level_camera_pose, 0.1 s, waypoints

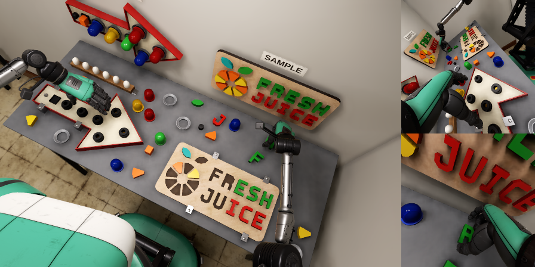R 331 918 406, -14 98 10, 54 0 84, 45, tips 15 6 125, 15 88 126, 6 43 74, -10 41 66, -21 39 60. L -332 813 454, 1 100 1, -96 1 27, 96, tips 15 12 123, 21 -106 124, 4 -106 125, -13 -107 122, -28 -104 102. Base. Camera 960, 6 91 41, 100 -7 0
R583730351486598510554500584045t500500500i500500500m500500500r500500500l500500500 L417703364501600501404501527096t500500500i500500500m500500500r500500500l500500500 B500500500

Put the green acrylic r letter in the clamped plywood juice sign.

R583731351486598510554500584045t500499500l501500499 L417703364501600501404500527096
